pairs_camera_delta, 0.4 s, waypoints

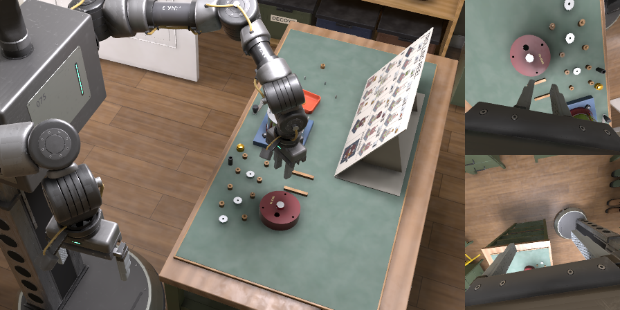R -247 194 1096, -2 66 75, -96 -22 17, 110. L 135 38 1655, -2 65 76, -57 -63 52, 32. Base. Camera 1418, 2 -65 -76

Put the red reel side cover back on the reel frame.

R: position x=+0 y=+0 z=+0 rotation rx=+0.1 ry=+0.0 rz=+0.0 | L: position x=-4 y=+82 z=+13 rotation rx=-0.3 ry=-2.4 rz=-3.3 | base forward=+0 left=+0 turn_left=+0.0
